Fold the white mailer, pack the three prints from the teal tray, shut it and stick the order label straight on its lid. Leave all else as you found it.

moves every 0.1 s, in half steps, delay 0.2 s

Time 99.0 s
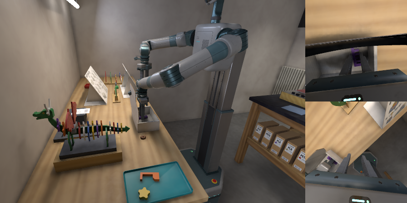C524 R487600561500600500562500578044e491528646 L486648507500600500468500595027e527548440

L503496497
hold
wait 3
L502498499500500500512
hold
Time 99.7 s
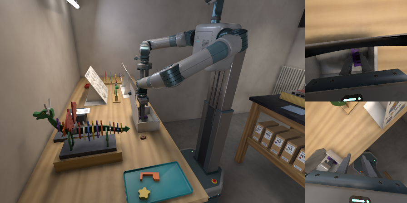C524 R487600561500600500562500578044e491528646 L486648507500600500468500595027e528547440

hold
hold
L504474498
L504432498
L502392499
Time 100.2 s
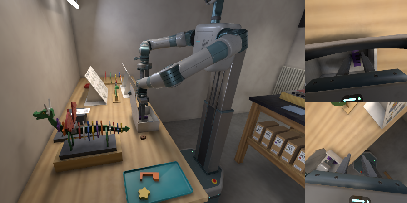C524 R487600561500600500562500578044e491528646 L486648507500600500468500595039e527547440

L503372497e484426474
L509376481500502500506e492422462
L515388456500506500500
L525414425499508498514
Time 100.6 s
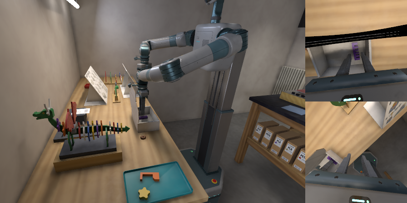C524 R487599561500600500562500578044e491528646 L486631506500600500468500595039e526540436

L532442396499510498500
L535466379499512498510
L534480372500512500500e566476400
L533488371500510500509e569474405
